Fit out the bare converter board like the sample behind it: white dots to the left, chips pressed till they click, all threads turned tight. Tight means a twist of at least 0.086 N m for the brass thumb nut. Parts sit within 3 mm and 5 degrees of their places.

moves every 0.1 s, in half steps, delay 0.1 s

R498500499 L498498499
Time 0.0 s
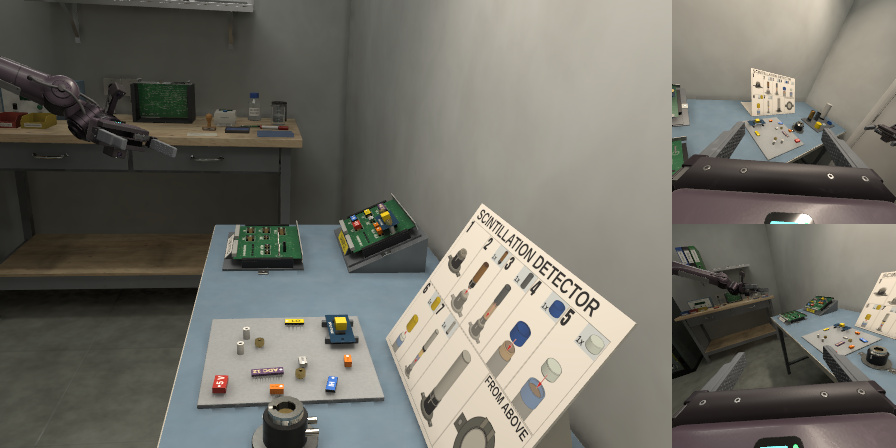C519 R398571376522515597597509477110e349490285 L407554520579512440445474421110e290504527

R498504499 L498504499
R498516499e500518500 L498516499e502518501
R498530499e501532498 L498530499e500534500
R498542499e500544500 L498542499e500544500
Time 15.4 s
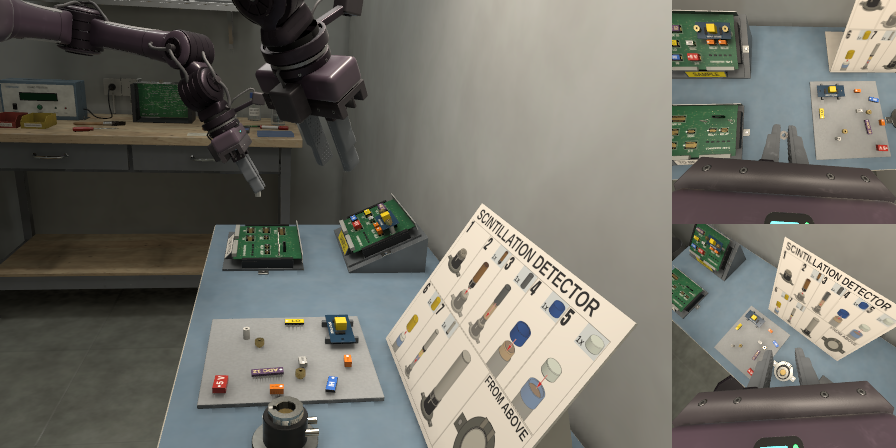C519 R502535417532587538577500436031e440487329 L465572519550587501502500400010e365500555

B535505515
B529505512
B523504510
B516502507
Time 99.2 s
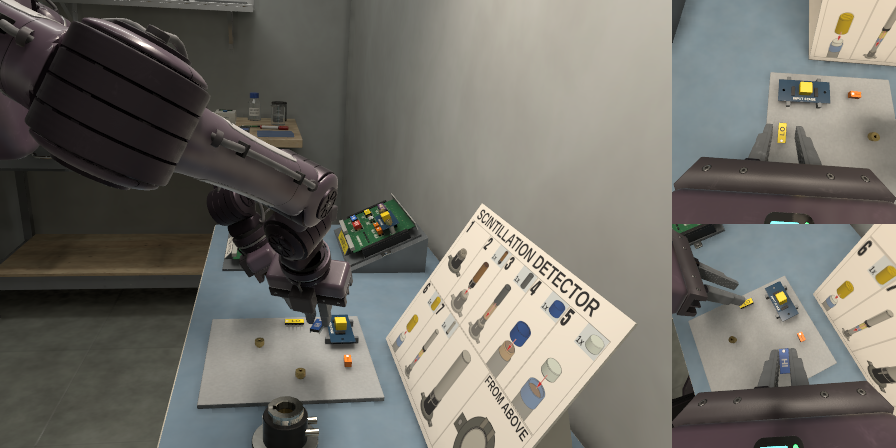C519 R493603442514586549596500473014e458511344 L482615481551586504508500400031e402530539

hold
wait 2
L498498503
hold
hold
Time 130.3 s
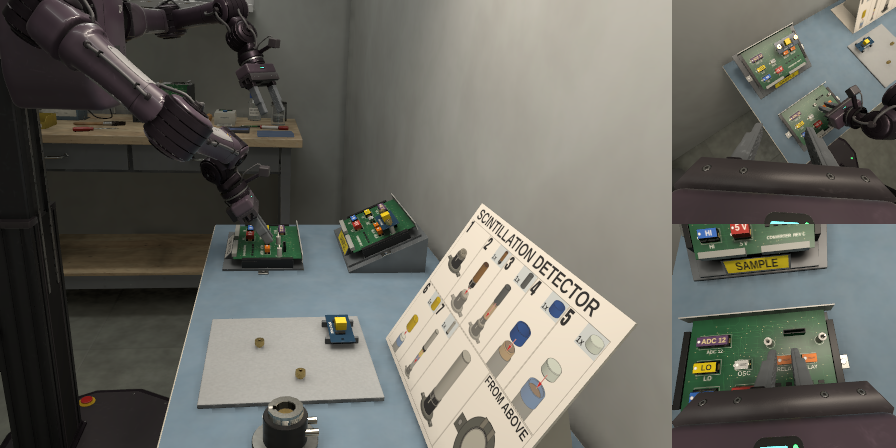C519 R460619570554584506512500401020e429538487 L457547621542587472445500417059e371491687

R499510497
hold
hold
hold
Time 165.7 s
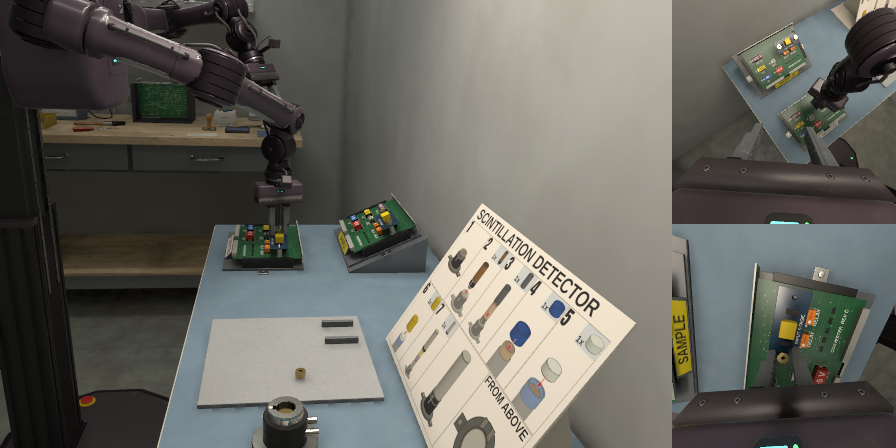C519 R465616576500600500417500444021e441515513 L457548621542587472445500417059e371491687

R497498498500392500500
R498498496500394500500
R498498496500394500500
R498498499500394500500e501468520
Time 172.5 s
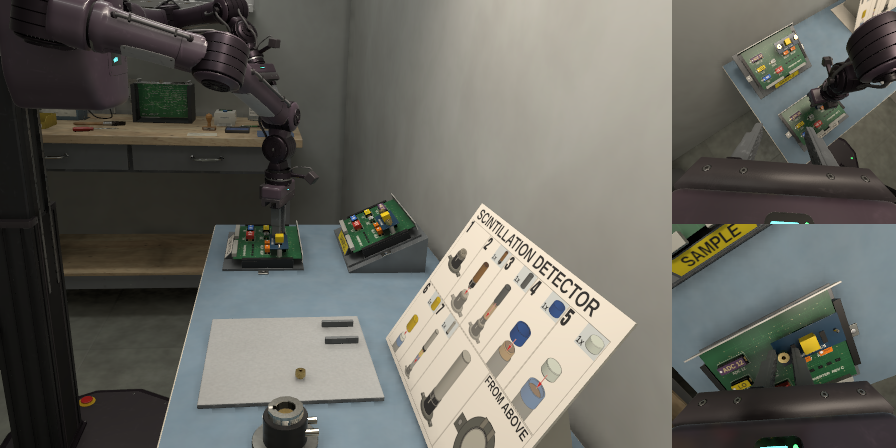C519 R465617575500600500494500400021e442510515 L457548621542587472445500417059e371491687

R498498499501394498500e503468524
R498498499501392498500
R499498497500392500500
R498498496500394500500
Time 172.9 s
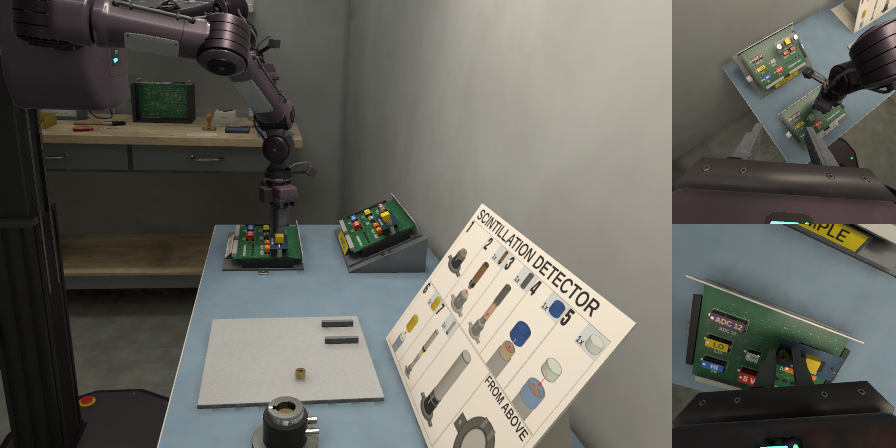C519 R465617576500600500569500428021e443502519 L457548621542587472445500417059e371492687

R498498496500394500500e499488516
R497498498500394500500e498502503
R499498497500394500500e499508502
R499498497500392500500e498502503
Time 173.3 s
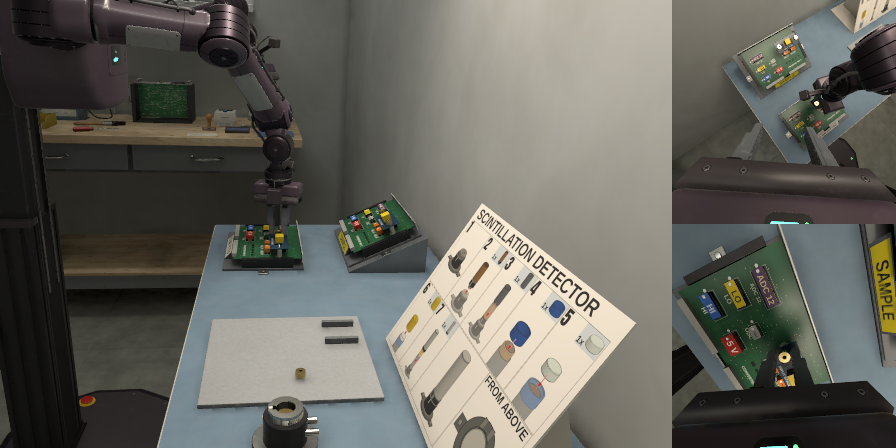C519 R465616575500600500600500501021e443500520 L457548621542587472445500417059e371491687

R498498499500392500500e498504503
R497498498500400500488e499506502
R497500498500440500500
R498498499500488500500
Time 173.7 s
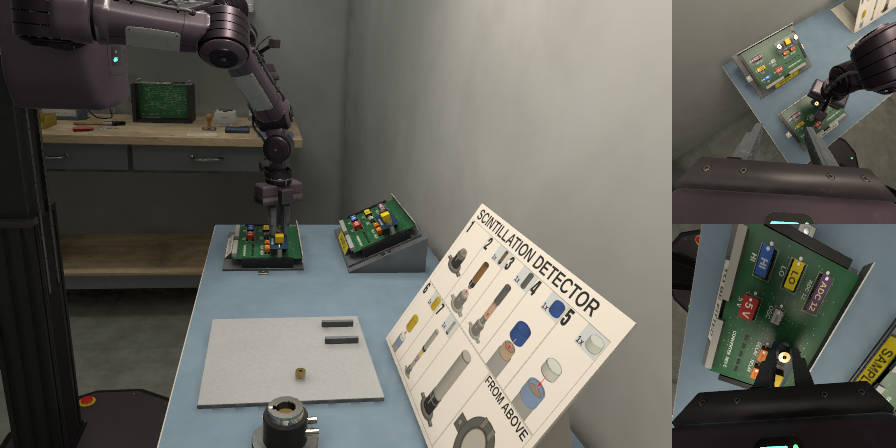C519 R465617575500600500578500563021e443500520 L457548621542587472445500417059e371491687

R498498499500544500500
R498498496500586500500
R498498496501604498500
R498498496501608498500
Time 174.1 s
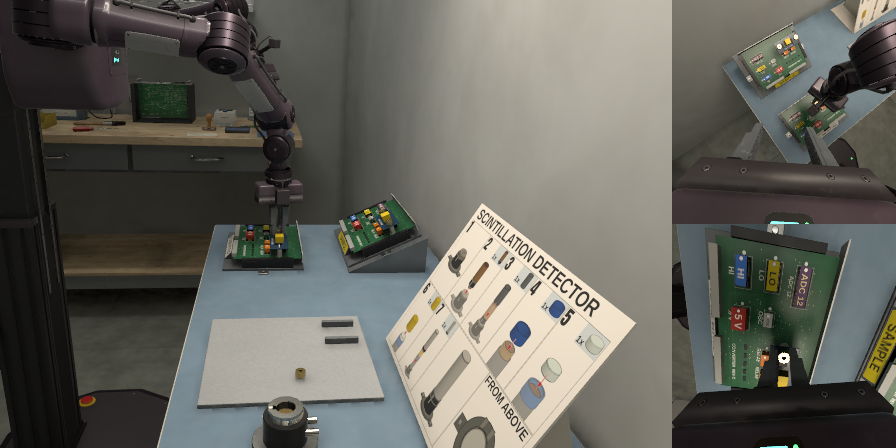C519 R465616576500600500599500515014e443505517 L457548622542587472445500417059e371491687

R498498496500608500500
R498498496502608501500
R498498496500606500500
R498498496500606500500
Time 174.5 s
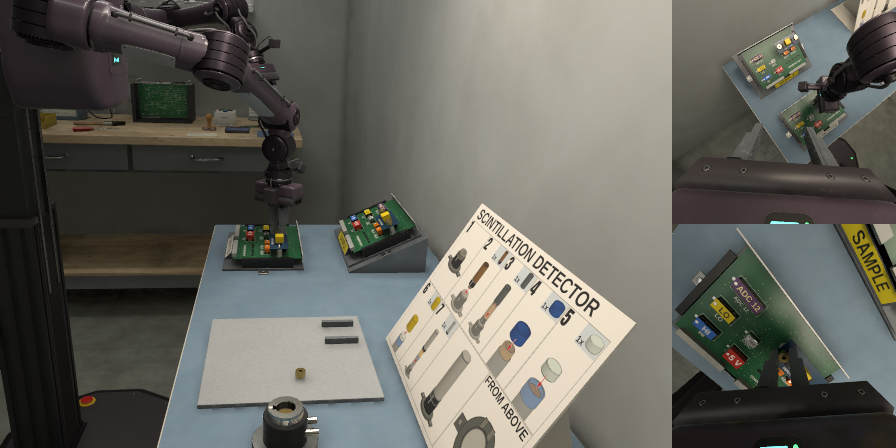C519 R465616576500600500578500437014e442512514 L457548621542587472445500417059e371491687

R498498496500608500500
R498498496500608500500
R498498496500606500500
R498498496500606500500
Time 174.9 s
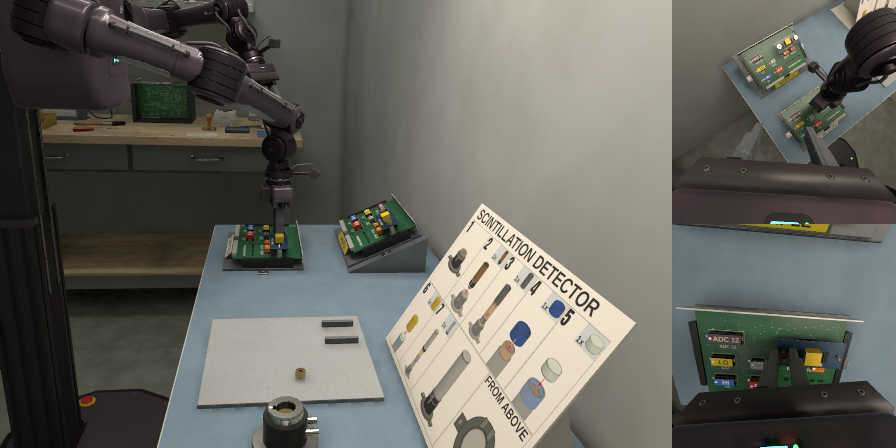C519 R465617576500600500507500400014e440519512 L457548622542587472445500417059e371491687

R498498496500608500500
R498498496500608500500
R498498496500608500500
R498498496500608500500
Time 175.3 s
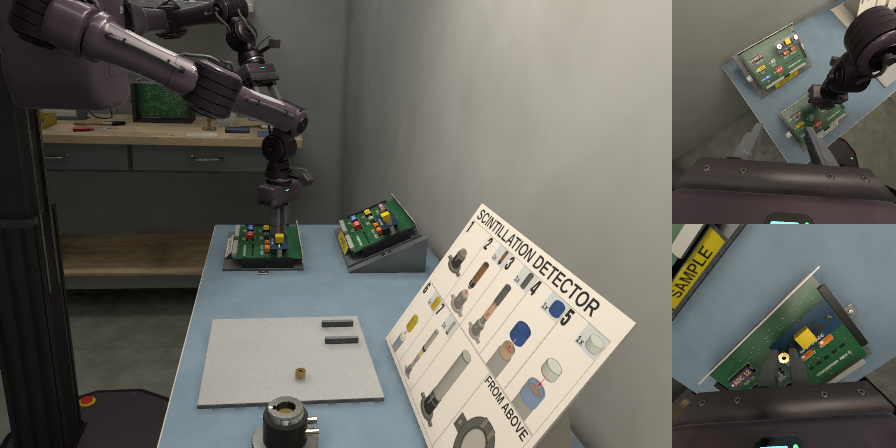C519 R465617576500600500432500427014e438525511 L457548622542587472445500417059e371491687

R498498496500606500500
R498498496500606500500
R498498496500608500500
R498498496500608500500e497506505
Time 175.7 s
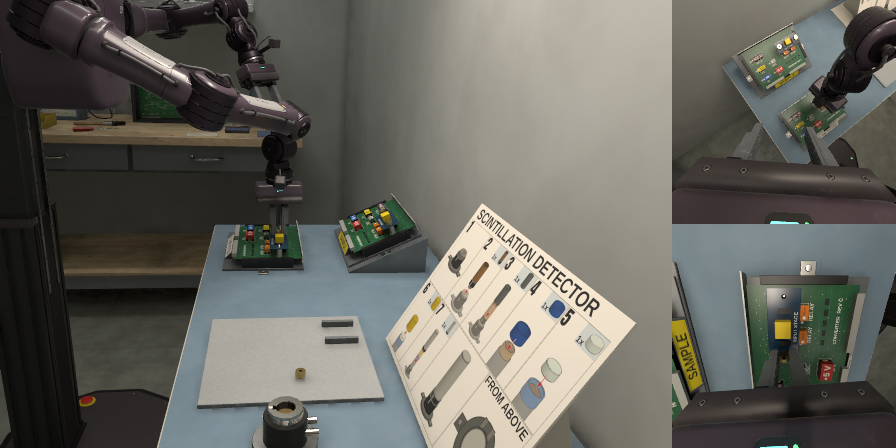C519 R465617576500600500400500500014e435530510 L457548622542587472445500417059e371491687

R498498496500606500500
R498498496500606500500e500498507
R498498496500608500500
R498498496500608500500e500498507
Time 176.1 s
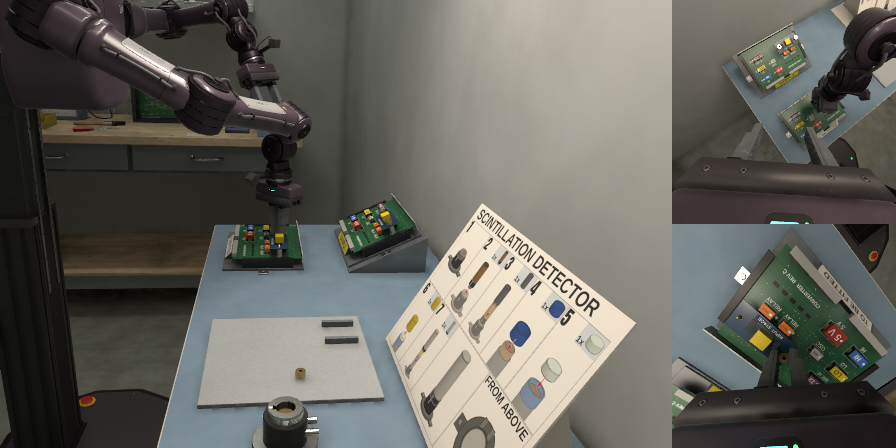C519 R465617576500600500432500573014e435531510 L457547622542587472445500417059e371491687

R498498496500608500500
R498498496500606500500
R498498496500606500500
R498498496500600500500e493510507
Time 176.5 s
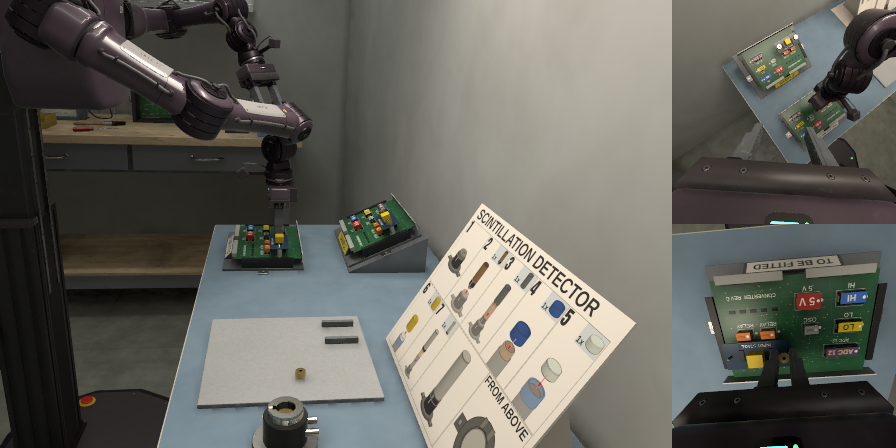C519 R465617576500600500507500600014e433534510 L457548622542587472445500417059e371491687

R498498496500562500500
R498498496500522500500
hold
hold
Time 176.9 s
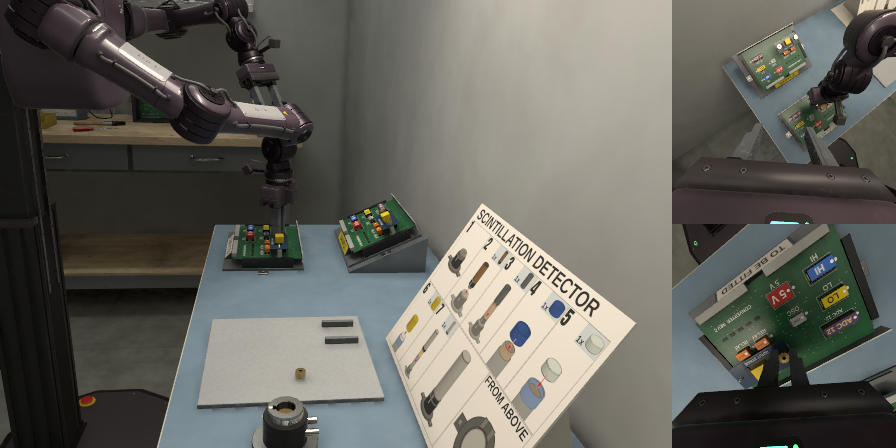C519 R465617576500600500535500594014e433535510 L457548622542587472445500417059e371491687

R498498496500498500510
R498498496500488500507
R498498496500450500500
R498498496498412499500
R498498496498394499500
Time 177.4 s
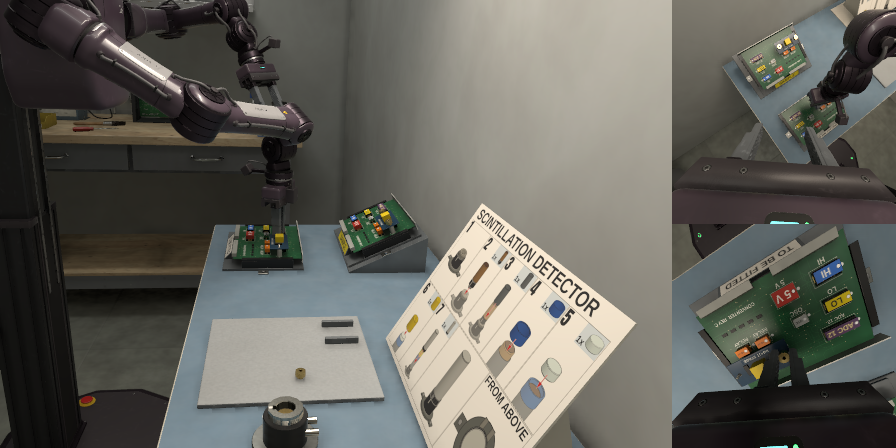C519 R465617575500600500511500599022e434533510 L457548621542587472445500417059e371491687

R497496501500392500500
R497498501500394500500
R497498501500394500500
R498498499500392500500e513472506
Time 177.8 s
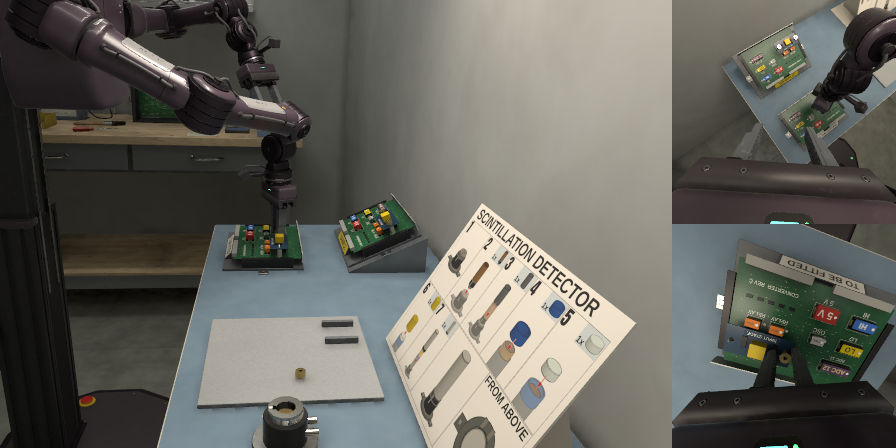C519 R465617575500600500435500576021e436529510 L457548621542587472444500417059e371491687

R497498498500392500500
R499498497500394500500
R498498499500394500500
R497498498500394500500
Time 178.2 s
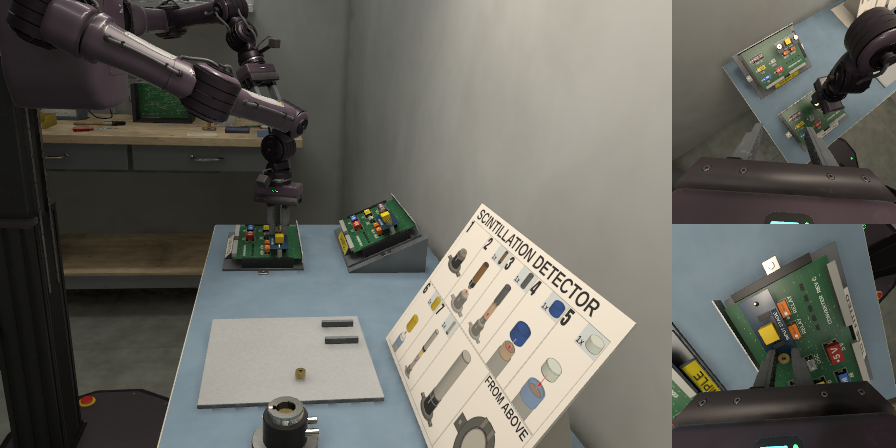C519 R465617575500600500400500505021e439523511 L457548621542587472445500417059e371491687

R497498498500394500500
R498498499500392500500
R498498499500392500500e509468516
R498498496500394500500
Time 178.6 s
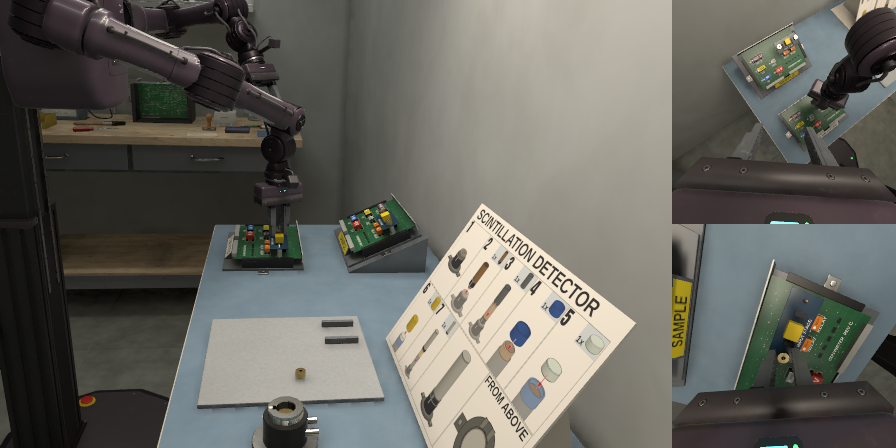C519 R465617576500600500429500430021e441517512 L457548621542587472445500417059e371491687

R498498496500394500500
R497498498500394500500
R498498499500394500500
R498498499500394500500
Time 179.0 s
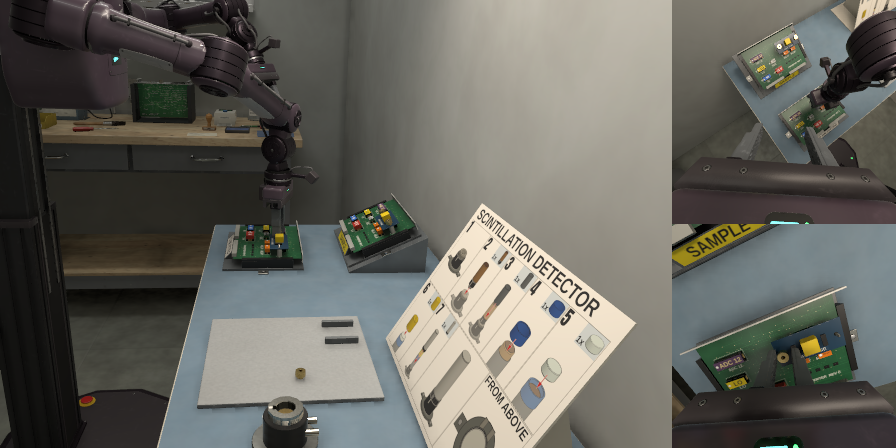C519 R465617575500600500502500400021e442511515 L457548621542587472445500417059e371491687

R498498499500394500500
R497498498500394500500e502464523
R498498496500394500500
R499498497500392500500
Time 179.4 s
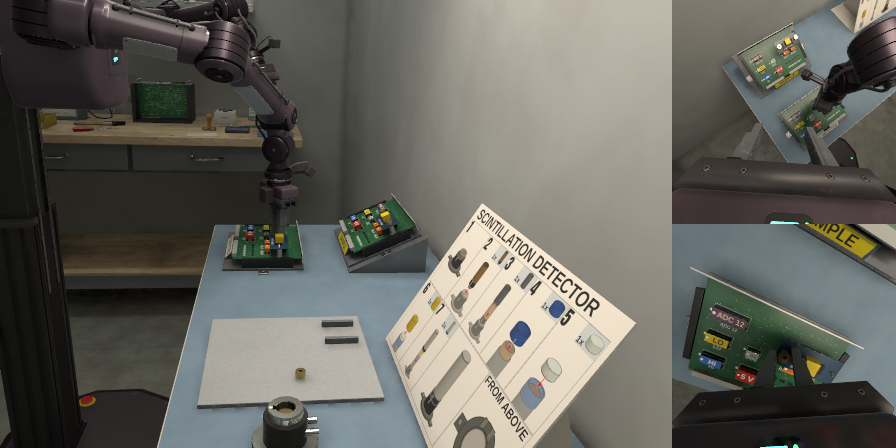C519 R465617575500600499574500433021e443504519 L457548621542587472445500417059e371491687

R498498499500394500500e497478519
R497498498500394500500e497492508
R498498496500394500500e499502502
R499498497500394500500e499506502
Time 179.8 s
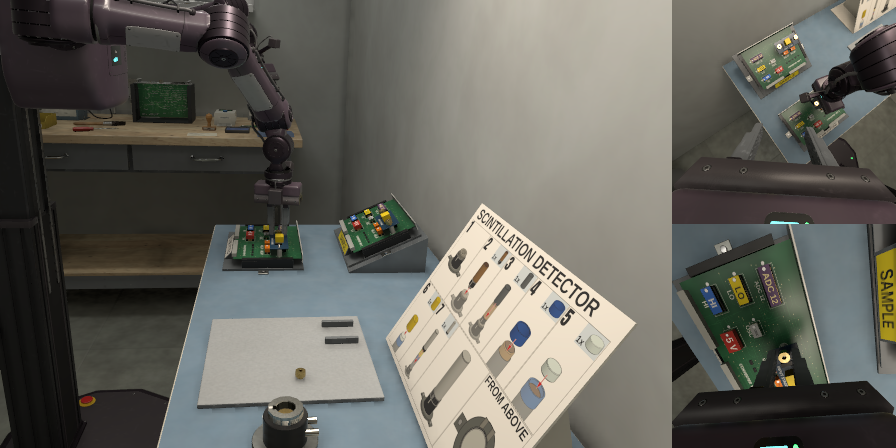C519 R465617576500600500600500509021e443500521 L457548621542587472445500417059e371491687

R498498499500400500488e498504503
R497498498500440500500
R497498498500488500479
R498498499500540500500
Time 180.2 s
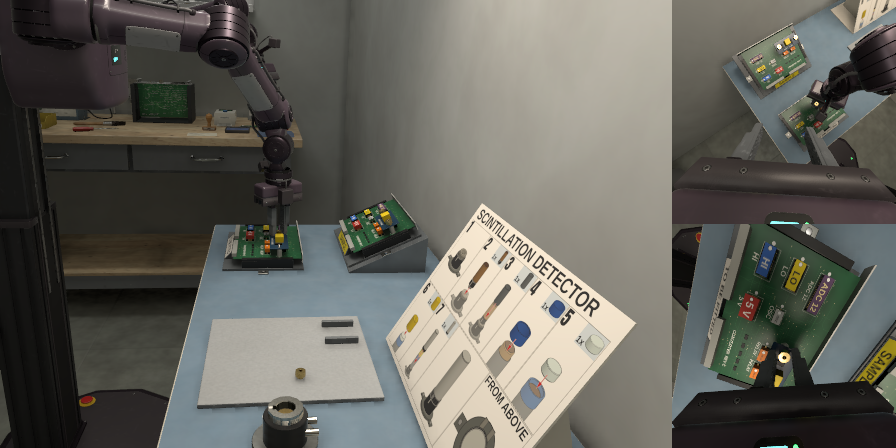C519 R465617575500600500579500561019e443500521 L457547621542587472445500417059e371491687

R498500496502580501500
R498500496502596501500
R498500496500600500500
R498498496500600500500
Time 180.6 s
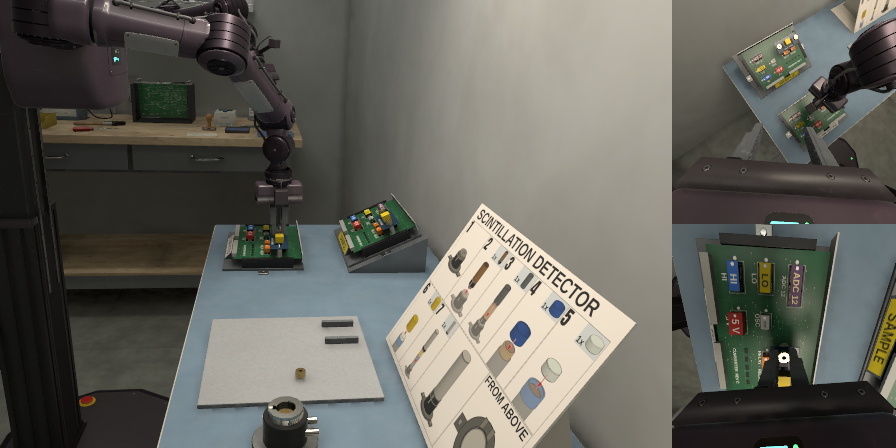C519 R465617576500600500600500507014e443506517 L457548621542587472445500417059e371491687

R498498496500598500500
R498498496500598500500
R498498496500598500500
R498498496500598500500
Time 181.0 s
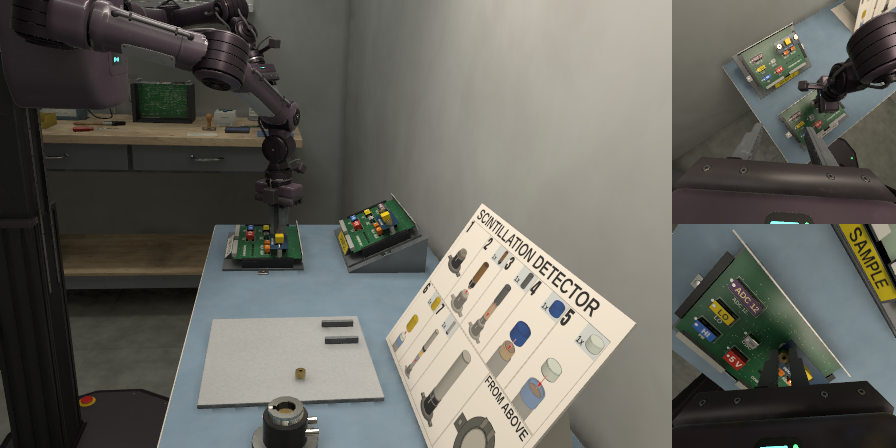C519 R465617576500600500577500436014e442513514 L457548622542587472445500417059e371491687

R498498496500598500500
R498498496500600500500
R498498496500600500500
R498498496500598500500
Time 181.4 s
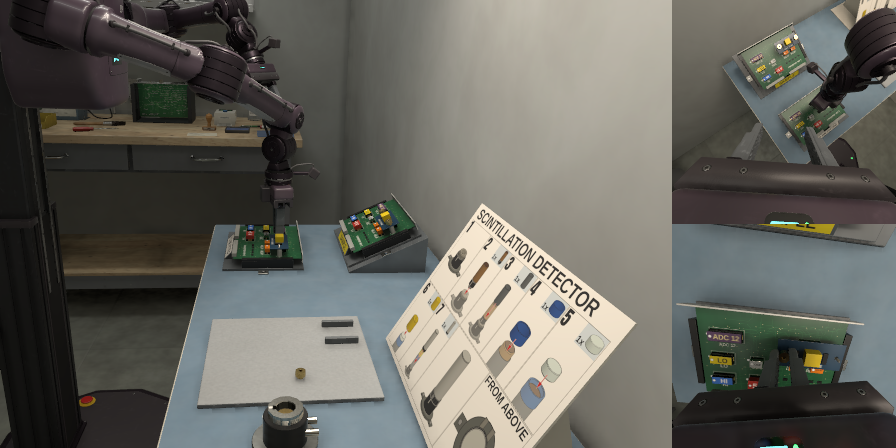C519 R465617576500600500512500401014e440519512 L457548622542587472445500417059e371491687

R498498496501598498500
R498498496501600498500
R498498496500600500500
R497498498500600500500
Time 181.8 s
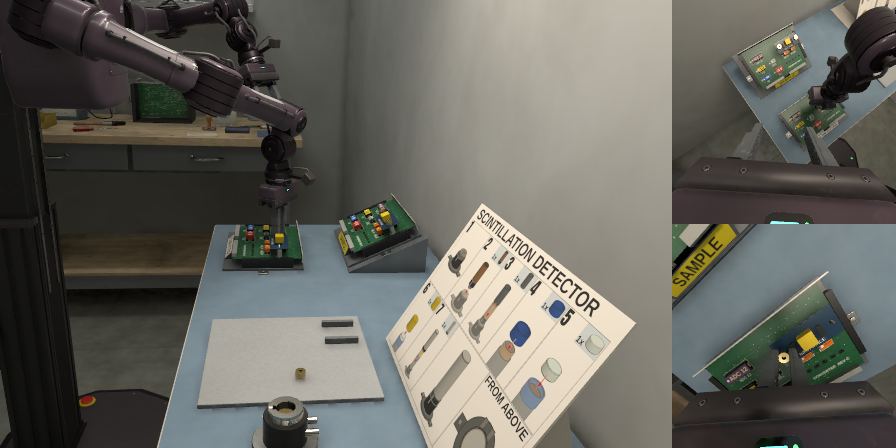C519 R465617576500600500441500419014e438524511 L457548622542587472445500417059e371491687

R497498498500600500500
R497498498502600501500
R497498498502594501500
R497498498500560500500
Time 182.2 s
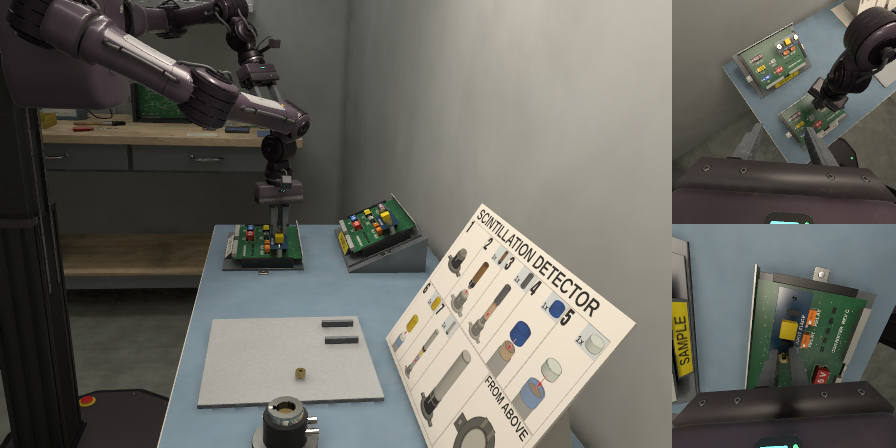C519 R465617575500600500402500480014e436529510 L457548621542587472444500417059e371491687

hold
hold
R497498498500502500500
hold
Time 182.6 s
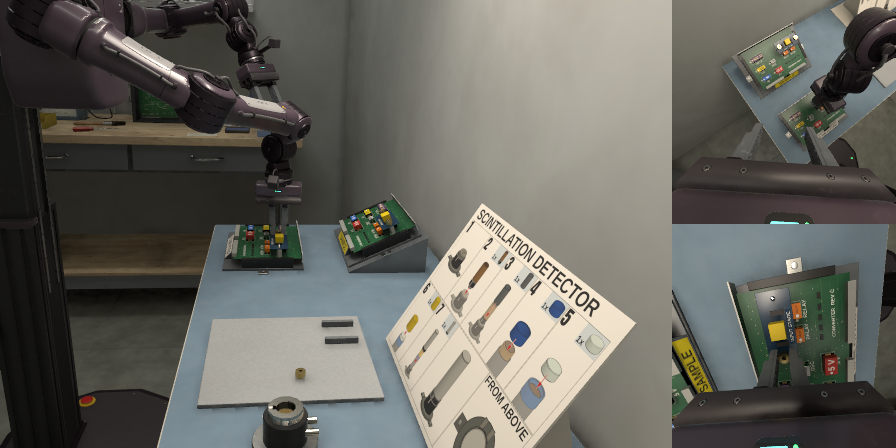C519 R465617575500600500400500498015e435530510 L457548621542587472445500417059e371491687

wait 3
R497498498500530500500
R498498499500554500500
R498498499500540500500
hold
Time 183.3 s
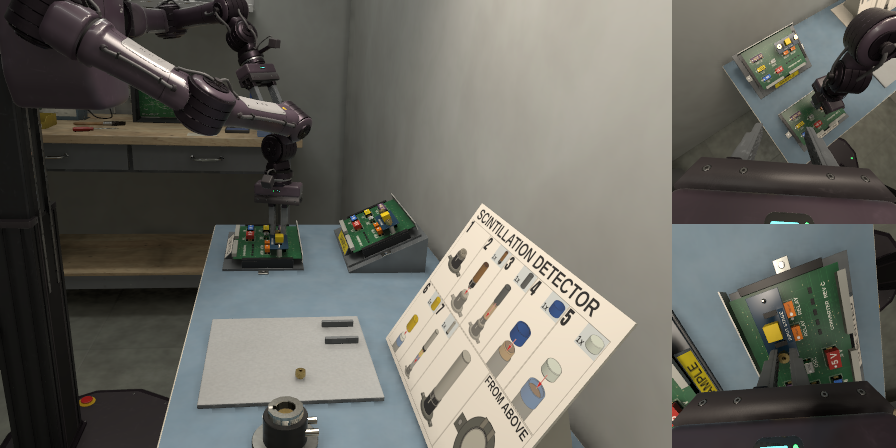C519 R465617576500600500402500521015e435531511 L457548621542587472445500417059e371491687

hold
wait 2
R498498496
R497498493
hold
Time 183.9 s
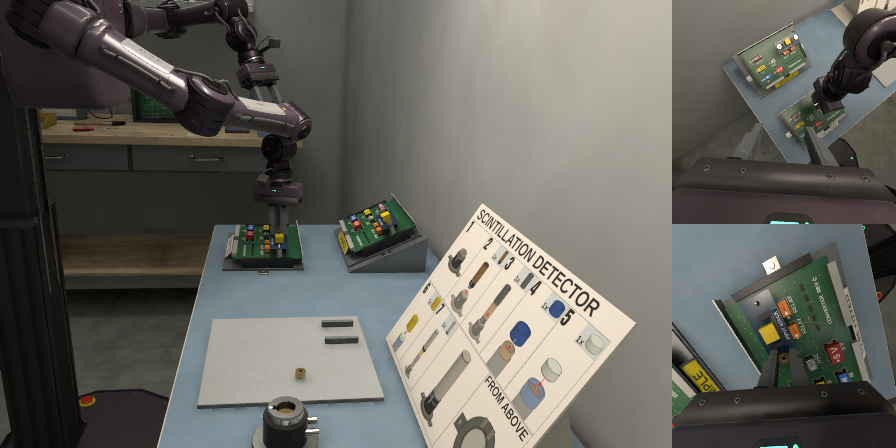C519 R465617576500600500403500524014e435531510 L457548622542587472445500417059e371491687

hold
hold
R499498494500500500510
R499498494500500500507
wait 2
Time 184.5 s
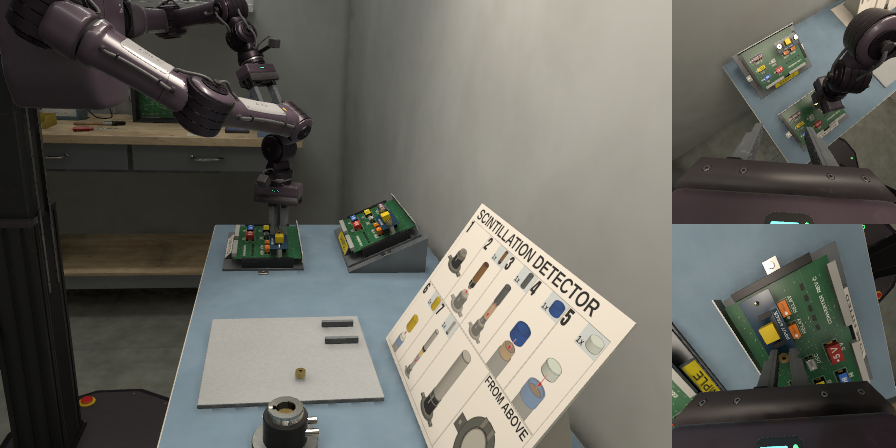C519 R465617575500600500403500524021e434531510 L457547621542587472445500417059e371491687

R498498496
hold
R497498498500476500500e512478503
R498498499500436500500
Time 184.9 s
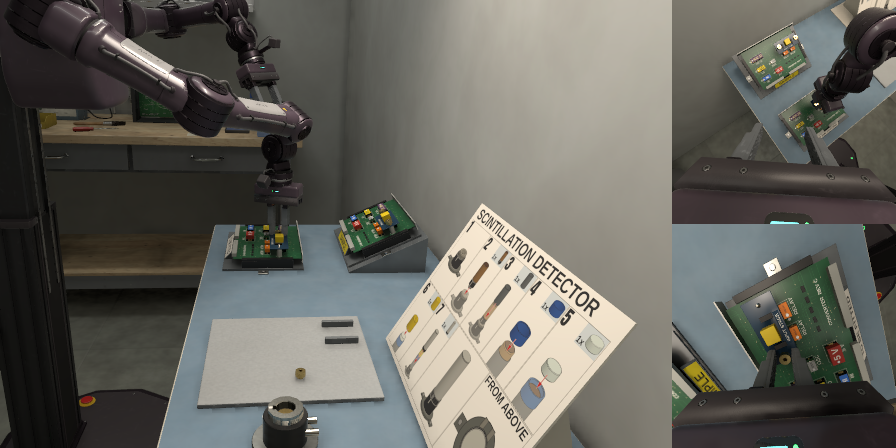C519 R465617575500600500401500517021e436530510 L457548621542587472444500417059e371491687

R499498497500410500500e514470504
R497498498500402500500
R497498498500400500500
R498498499500400500500
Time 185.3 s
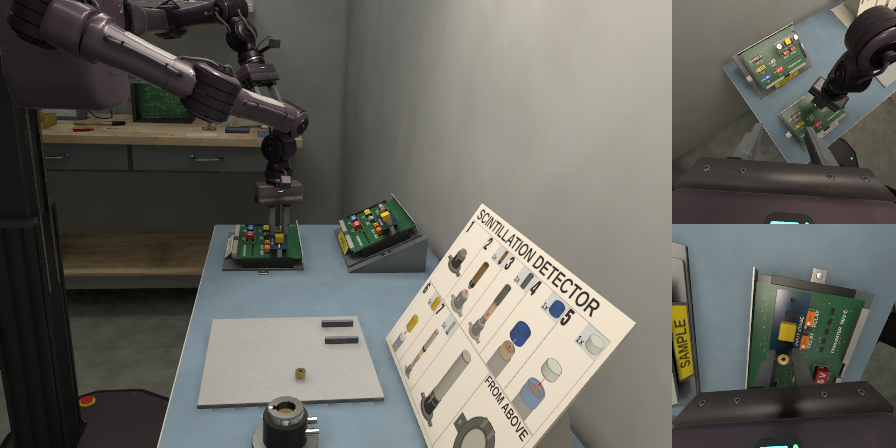C519 R465617575500600500415500447021e438524511 L457548621542587472445500417059e371491687

R499498497500400500500
R497498498500400500500
R497498498500400500500
R498498499500400500500
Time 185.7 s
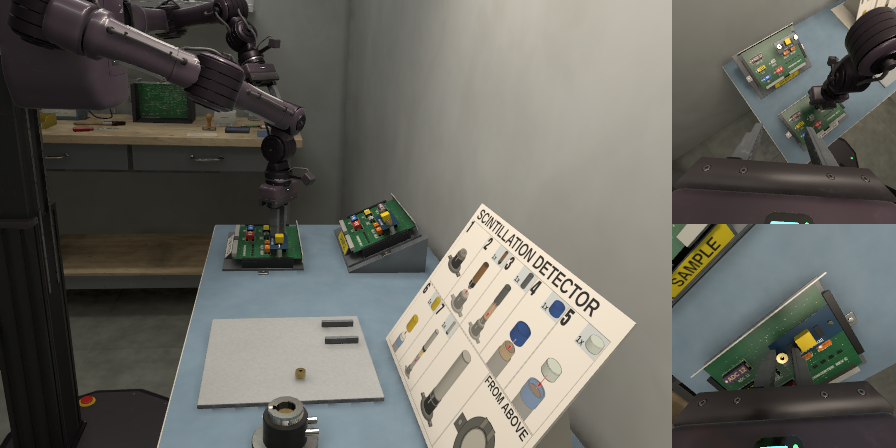C519 R465617575500600499476499403021e440519512 L457548621542587472445500417059e371491687

R499498497502400501500
R499498497502400501500
R498498496500400500500
R497498498501400498500
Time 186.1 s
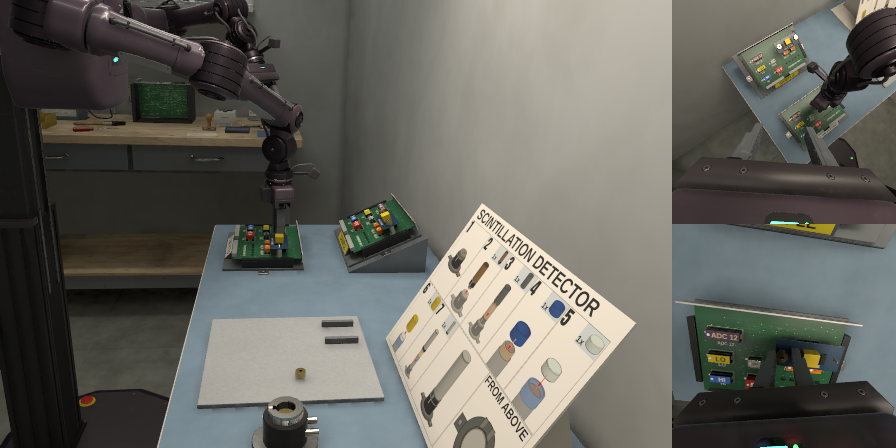C519 R465617575500600500550500413021e442514513 L457548621542587472445500417059e371491687

R498498499501400498500
R497498498500400500500
R497492498500424500500
R499482497500464500500
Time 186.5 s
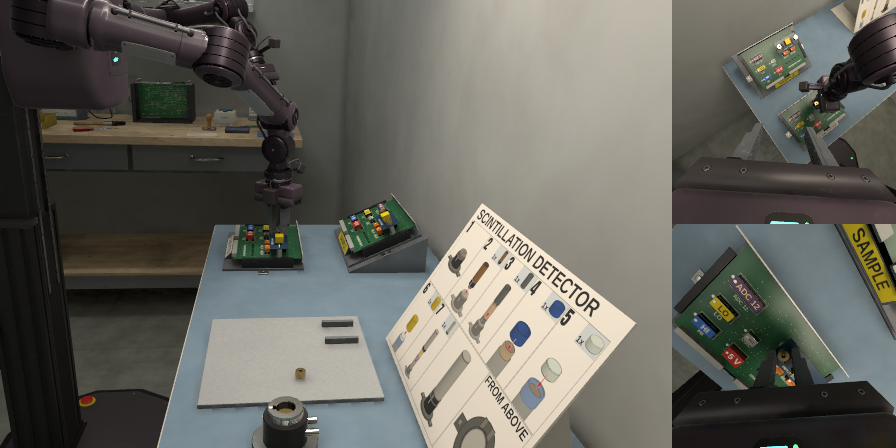C519 R465616575500600500594500465021e443508515 L457548621542587472445500417059e371491687

R502468494500492500511
R503450488
R509440465
R514440435500502500500
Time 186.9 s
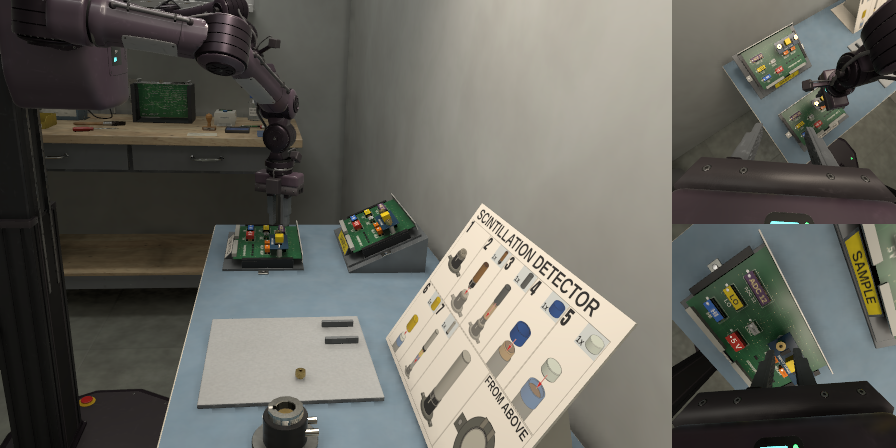C519 R466606572500600500595500469032e444501510 L457548622542587472445500417059e371491687

R518448411500504500500
R519460402
R519472400
R518478397499502502500
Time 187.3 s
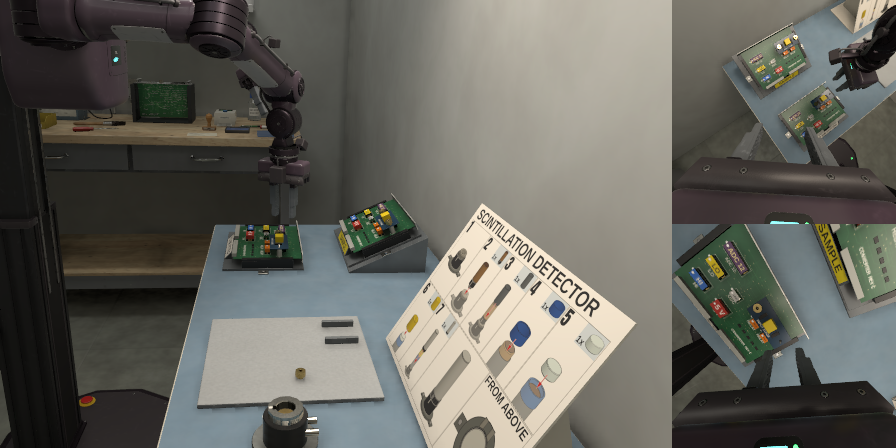C519 R471597551500600500595500467032e444494490 L457547621542587472444500417059e371491687

R516482396e484476427
R515488395500502500500
R516490393
R516494393500502500500
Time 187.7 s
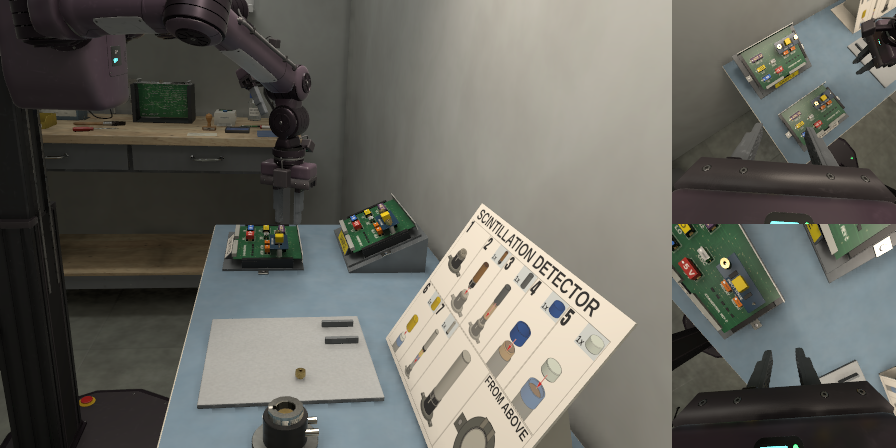C519 R475594528500600500594500466032e439490473 L457548621542587472445500417059e371492687

R516496393
R516498393
R515500395500502500500
R513506393
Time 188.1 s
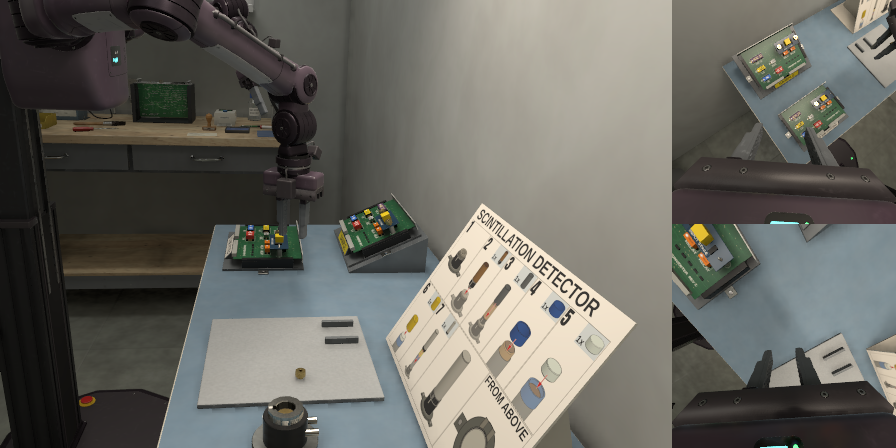C519 R479594505500600500594500465032e432489459 L457547621542587472445500417059e371492687

R515508395e474496466
R514508396498502499500e479498474
R514510396e477514473
R512516395500502500500e477524473
